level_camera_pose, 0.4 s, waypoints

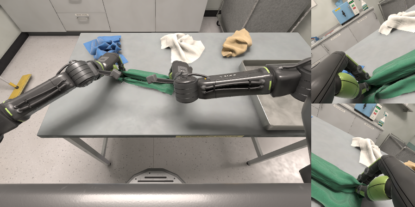R 70 481 426, -10 93 36, 18 -34 92, 0, tips 16 38 126, 24 51 126, 6 49 127, -10 43 56, -22 42 51. L -147 482 466, 24 93 30, -17 34 -93, 0, tips 15 -38 125, 26 -48 125, 7 -49 125, -10 -43 56, -22 -42 51. Base. Head 0 58. Camera 1326, 0 85 53, 100 0 0
R517620356490593536518466592000t500500500i500500500m500500500r500500500l500500500 L463620366524593530483534407000t500500500i500500500m500500500r500500500l500500500 B500500500 E500500

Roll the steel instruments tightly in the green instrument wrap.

R517621356495580560515441580000t504539479i494481492m497480487 L463621366528580553485559420000t505463481i492516492m498516489l501501501
